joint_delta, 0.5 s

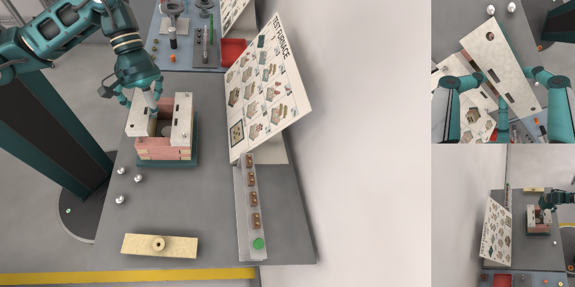R joints -54 -2 117 -40 -102 -115, 305 195 175, 0 0 -100, -91 41 0, 59, tips 0 -34 151, 40 23 153, -29 17 151. Torso joints 814. Base. Camera 653 -37 605, -26 47 -85, 83 56 5

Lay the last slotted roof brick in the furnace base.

R504507468507510512485t500507498i479488494m513492495 B500500500
